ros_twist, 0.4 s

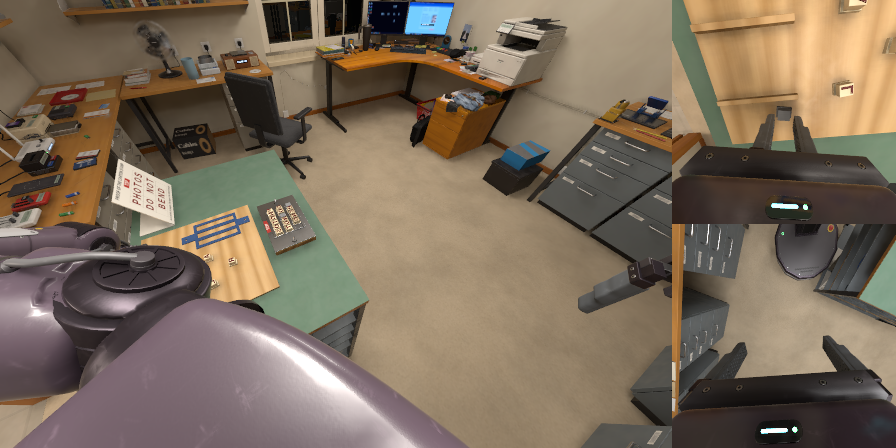R 387 -216 380, 0 0 -100, 0 100 0, 110. L 46 536 56, 0 0 -100, 80 -60 0, 26. Base. Head 35 50. Camera 116 47 661, 52 37 -77, 57 -82 0

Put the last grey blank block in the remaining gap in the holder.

right_twist: {linear: {x: -0.002, y: -0.002, z: 0.000}, angular: {x: 0.00, y: 0.00, z: 0.00}}
right_gripper: {position: 0.110}
left_twist: {linear: {x: 0.001, y: -0.002, z: -0.035}, angular: {x: 0.00, y: 0.00, z: 0.02}}
left_gripper: {position: 0.026}
cmd_vel: {linear: {x: 0.000, y: 0.000}, angular: {z: 0.000}}
head: {pan: 0.00, tilt: 0.00}
